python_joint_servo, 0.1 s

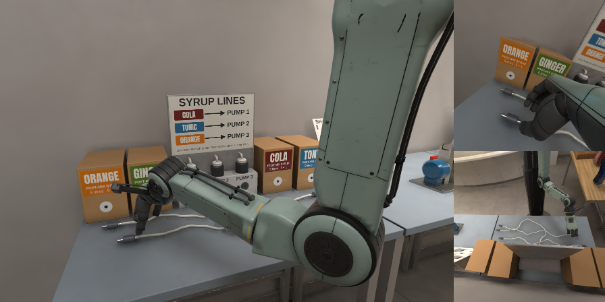R joints -11 -3 101 -20 -52 51, 618 72 59, 30 20 -93, 86 -49 17, 32, tips 19 31 149, 31 82 150, 8 82 150, -13 49 79. Torso joints 779. Base. Camera -28 319 438, 72 -64 -26, -67 -74 -1
arm.servo_j([-0.193, -0.044, 1.758, -0.355, -0.910, 0.894])
arm.gripper.move(0.032)
arm.move_thumb(0.019, 0.031, 0.149)
arm.move_index(0.031, 0.082, 0.150)
arm.move_middle(0.008, 0.082, 0.150)
arm.move_ring(-0.013, 0.049, 0.079)
torso.move(0.779)
base.move(0.000, 0.000, 0.000)

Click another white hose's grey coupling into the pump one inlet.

arm.servo_j([-0.195, -0.025, 1.736, -0.336, -0.925, 0.893])
arm.gripper.move(0.033)
arm.move_thumb(0.020, 0.030, 0.148)
